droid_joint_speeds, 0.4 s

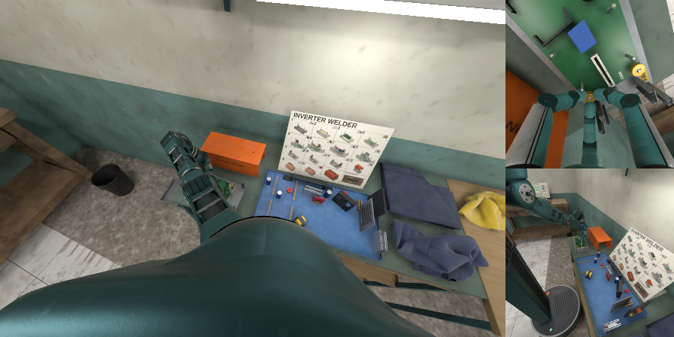R joints -46 48 44 -31 -107 -64, 472 345 40, 0 11 -99, -26 96 11, 13, tips 0 -16 152, 13 8 152, -12 7 152. Torso joints 693. Base. Camera 98 13 754, 53 10 -84, 19 -98 0

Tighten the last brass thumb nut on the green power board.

[-0.01, -0.07, 0.15, -0.07, 0.07, -0.27, 0.88, 0.000, -0.019, 0.007, 0.028, 0.017, 0.012, -0.025, 0.013, 0.012, 0.000, 0.000, 0.000, 0.000]
